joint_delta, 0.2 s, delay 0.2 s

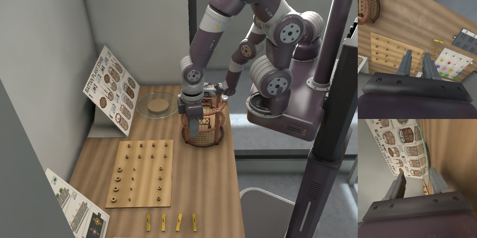R joints 7 84 63 19 -46 -72 -80, 552 -93 58, 79 59 -13, -11 -8 -99, 60. L joints 40 -5 32 127 0 26 0, 245 344 310, 0 0 -100, -64 77 0, 29. Torso joints 814. Base. Camera -170 1028 1010, 44 -64 -63, -85 -53 -5

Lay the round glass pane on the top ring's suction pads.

R477550447478522523513500 L500501500500500500501500 B500500500
